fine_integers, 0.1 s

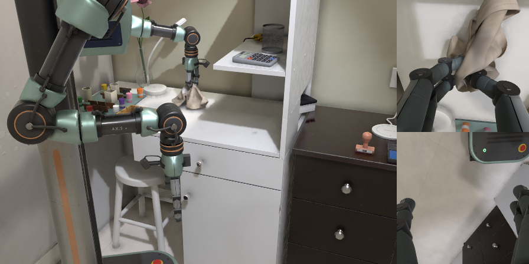R 203 -260 816, 0 0 -100, 0 100 0, 126, tips 0 -75 146, 12 74 147, -12 74 147. L 371 581 840, 1 11 -99, -53 -84 -10, 0, tips 0 7 146, 12 -4 147, -12 -3 147. Base. Camera 135 -1198 1462, 13 89 -43, 99 -15 -2
20335,-25953,81635,-1,-31414,11,12610,0,-7488,14559,1151,7364,14674,-1151,7364,14674,37082,58104,83991,-29139,8352,357,0,0,750,14575,1152,-425,14693,-1151,-275,14712,0,0,0

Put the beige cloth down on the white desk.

20344,-25950,81623,-3,-31424,-6,12610,0,-7487,14560,1151,7360,14675,-1152,7360,14675,37486,62691,83144,-28802,8295,930,5,0,-2410,12515,1152,2069,13208,-1151,2320,13160,-2,-1,-1
